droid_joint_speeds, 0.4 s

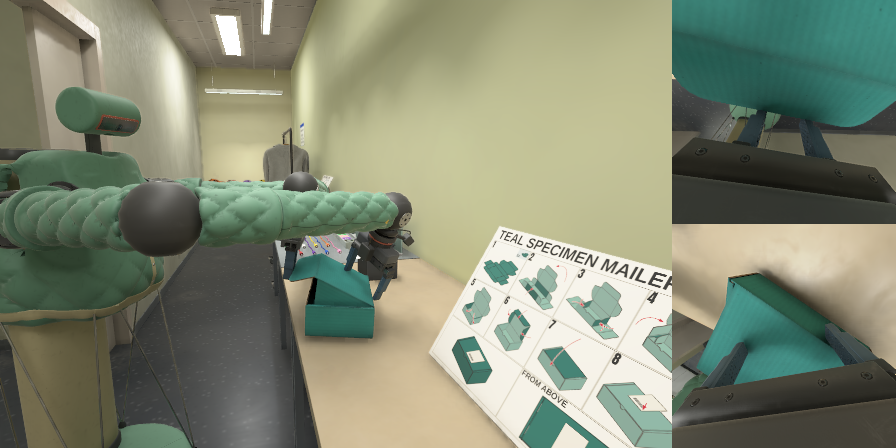R joints 96 28 -98 79 120 -89 1, 844 -56 95, -36 22 -91, 67 -61 -42, 109. L joints 89 20 -83 103 100 -97 92, 663 -101 127, -16 -2 -99, 13 -99 0, 46. Torso joints 579. Base. Camera 918 -970 404, -15 97 -17, 99 15 -1

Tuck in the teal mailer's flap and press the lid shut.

[0.00, 0.00, 0.00, 0.01, 0.00, 0.00, 0.00, 0.02, 0.01, 0.02, -0.13, 0.06, -0.35, 0.13, -0.01, 0.58, -0.001, 0.000, 0.000, 0.000]
